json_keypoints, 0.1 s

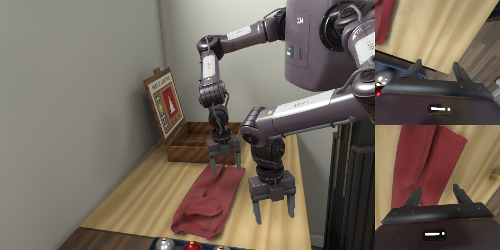R 358 -38 74, -11 -1 -99, -99 -1 11, 79. L 288 256 77, -11 0 -99, -99 0 11, 80. Base. Camera 546 935 604, -6 -94 -33, -99 8 -8
{"right": {"points": [371.1, -37.7, 192.8, 407.6, -38.0, 68.2, 308.7, -38.6, 78.9]}, "left": {"points": [300.7, 256.7, 196.7, 237.7, 256.4, 82.9, 337.5, 256.2, 72.0]}, "base": [0.0, 0.0, 0.000]}

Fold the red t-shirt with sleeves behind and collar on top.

{"right": {"points": [371.4, -37.8, 193.2, 407.9, -37.9, 68.5, 309.0, -39.4, 79.3]}, "left": {"points": [300.6, 255.2, 196.7, 237.6, 254.2, 82.9, 337.4, 254.9, 71.9]}}
